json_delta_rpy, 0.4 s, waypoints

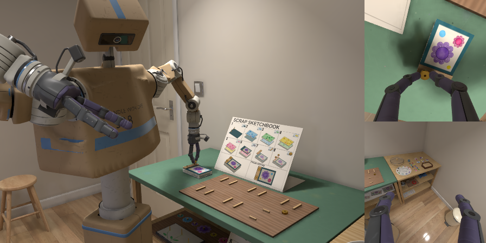R 318 -411 482, 80 28 -53, 40 -91 14, 126, tips 0 -74 146, 0 74 147. L 51 647 58, 0 0 -100, -11 -99 0, 17, tips 0 16 146, 0 -17 146. Base. Camera 629 -859 597, -39 90 -20, 92 39 -3

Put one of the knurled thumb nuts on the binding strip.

{"right": {"rotation": {"roll": 0.0, "pitch": 0.1, "yaw": 0.0}}, "left": {"position": {"x": 0.7, "y": 0.0, "z": -7.2}, "grip": 0.02, "thumb": {"thumb_x": 0.0, "thumb_y": -7.4, "thumb_z": -2.7}, "index": {"index_x": 0.0, "index_y": 9.6, "index_z": -3.5}}}
